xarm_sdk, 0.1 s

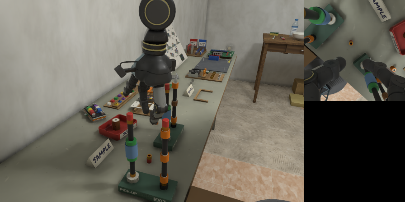R 515 360 186, 9 -1 -100, 86 -50 8, 31, tips 0 -28 176, 30 120 161, 0 26 178, -30 123 159. Camera 180 830 499, 51 -74 -43, -82 -57 0
arm.set_servo_cartesian([515.5, 359.5, 185.8, 175.1, -1.9, 59.9])
arm.set_gripper_position(175)
arm.move_thumb(0.0, -28.4, 175.8)
arm.move_index(30.3, 119.9, 161.3)
arm.move_middle(0.0, 26.3, 178.3)
arm.move_ring(-30.3, 122.6, 158.9)

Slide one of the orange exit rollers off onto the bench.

arm.set_servo_cartesian([517.2, 348.7, 237.7, 175.3, -1.4, 59.7])
arm.set_gripper_position(174)
arm.move_thumb(0.0, -27.8, 175.8)
arm.move_index(30.3, 124.5, 157.2)
arm.move_middle(0.0, 26.4, 178.2)
arm.move_ring(-30.3, 125.7, 155.8)
